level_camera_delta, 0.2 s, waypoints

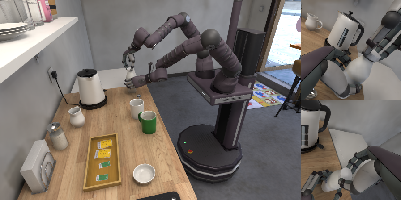R -155 428 1167, 0 100 1, -81 -1 59, 28, tips 27 19 139, 23 65 141, 4 59 139, -9 37 57, -23 36 52. L -152 518 1158, -50 42 76, 83 1 55, 51, tips 16 -11 140, 21 -76 139, 4 -77 139, -12 -72 135, -28 -77 121. Camera 611, -2 51 86, 100 3 0

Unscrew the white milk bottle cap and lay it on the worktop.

R499500498498463499484t484546481i497472489m501483491r500500500l500500500 L502505503500504499485t494458488i499523494m500511497r501503500l500500500
